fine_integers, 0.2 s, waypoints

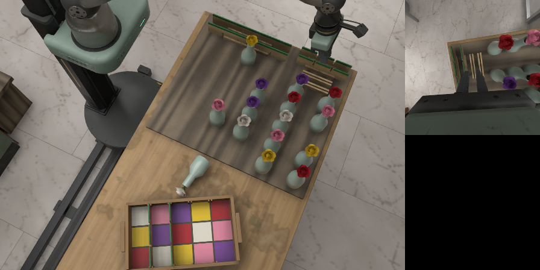R 747 155 1004, 28 -2 -96, -8 -100 0, 16. Base. Camera 665 -517 1946, -14 30 -94, 91 42 0
74684,15454,100395,30968,-1206,4386,1587,0,0,0

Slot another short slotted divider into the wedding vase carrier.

75490,18064,96880,30999,-1115,4450,1587,-3,-18,0
